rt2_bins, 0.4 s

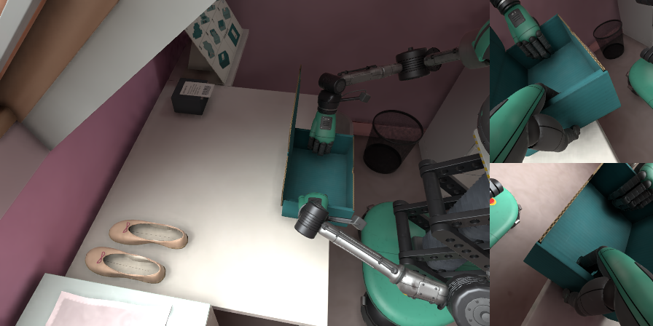R 479 -126 722, 0 -24 -97, 0 97 -24, 7, tips 15 44 123, 21 66 125, 4 66 125, -13 65 121, -28 64 109. L 483 159 723, -13 -3 -99, 2 100 -3, 8, tips 15 -44 123, 21 -66 125, 4 -69 125, -12 -67 121, -28 -70 109. Base. Camera 595 624 1539, 13 -61 -78, -98 -18 -2

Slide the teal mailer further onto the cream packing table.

0 151 150 129 140 125 143 255 130 133 126 127 126 127 128 126 127 129 127 128 128 128 128 134 146 129 131 122 143 255 129 122 126 128 131 127 128 130 128 128 128 128 128 129 128 128 128 128
